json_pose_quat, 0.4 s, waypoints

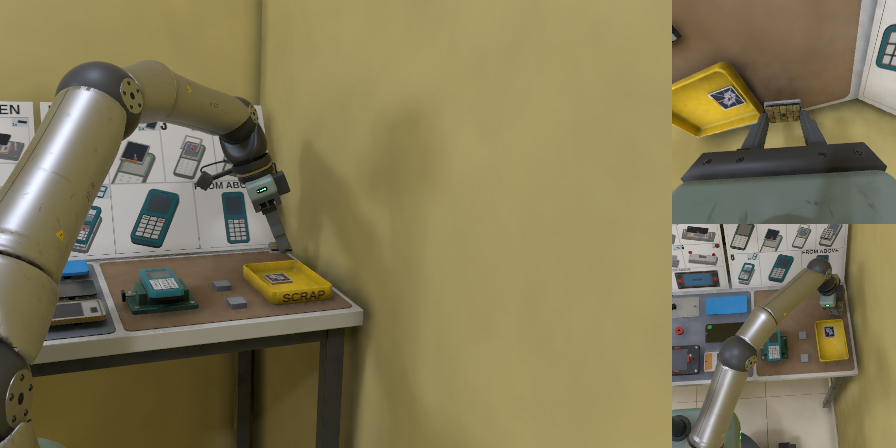R 515 515 51, 37 -9 -93, 25 97 1, 45. Camera 95 -636 369, 40 89 -23, 91 -40 5
{"arm": {"position": [0.515, 0.515, 0.051], "rotation": [0.190, 0.123, 0.974, -0.021], "gripper": 0.045}}

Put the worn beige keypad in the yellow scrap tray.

{"arm": {"position": [0.491, 0.410, 0.063], "rotation": [0.179, 0.318, 0.929, -0.062], "gripper": 0.036}}
